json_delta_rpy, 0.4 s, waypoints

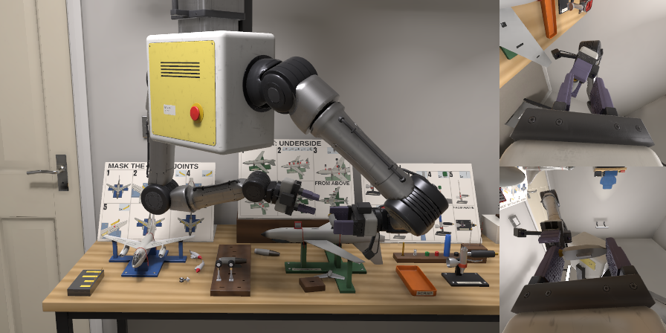R 279 -203 213, -71 70 -1, -69 -70 -17, 70. L 288 -115 239, 54 -81 -25, 16 -18 97, 31. Base. Camera -791 -967 643, 68 70 -21, 72 -69 0

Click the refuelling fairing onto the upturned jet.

{"right": {"position": {"x": 25.0, "y": 27.9, "z": 15.0}, "rotation": {"roll": 8.2, "pitch": 10.1, "yaw": 0.1}, "grip": 0.69}, "left": {"position": {"x": -15.8, "y": -26.2, "z": -9.0}, "rotation": {"roll": 0.5, "pitch": -11.6, "yaw": 8.3}}, "base": {"forward": 0.0, "left": -0.1, "turn_left": 0.0}}
